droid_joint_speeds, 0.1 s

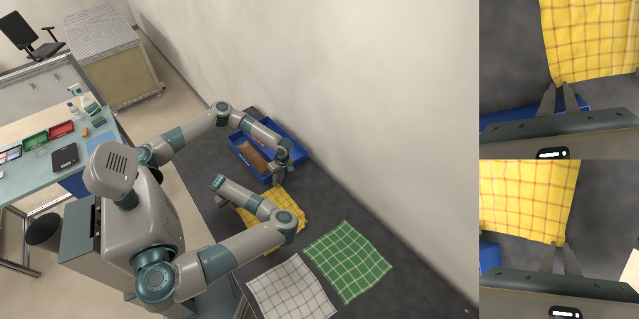R joints 74 -5 -104 114 61 -89 22, 375 138 28, 17 3 -98, -97 -17 -18, 20. L joints 84 30 -106 83 96 -75 -28, 626 180 30, -17 -3 -98, -97 -17 17, 20. Torso joints 750. Base. Camera 320 -497 1150, 12 63 -77, 93 -35 -13

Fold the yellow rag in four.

[-0.02, -0.02, -0.02, 0.16, -0.08, -0.08, 0.17, 0.83, -0.02, -0.08, 0.04, -0.26, 0.07, -0.08, -0.19, 0.83, 0.000, 0.000, 0.000, 0.00]
